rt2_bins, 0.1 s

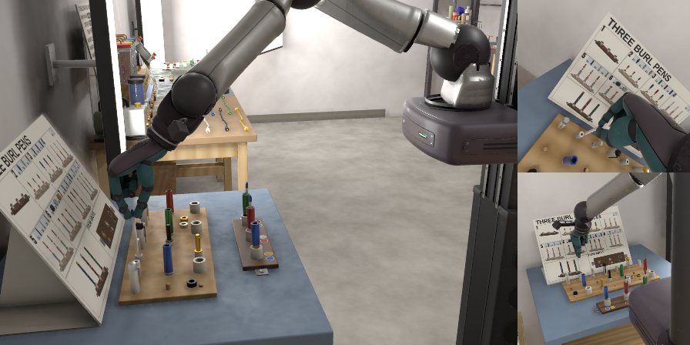R 715 179 139, 4 0 -100, 100 8 4, 0, tips 15 38 124, 16 55 126, 7 43 69, -10 41 62, -22 40 56. Base. Camera 542 1093 514, -6 -95 -32, -100 7 -1

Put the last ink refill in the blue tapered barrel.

0 114 124 137 128 128 128 255 128 128 128 128 128 128 128 128 128 128 128 128 128 128 128 128 128 128
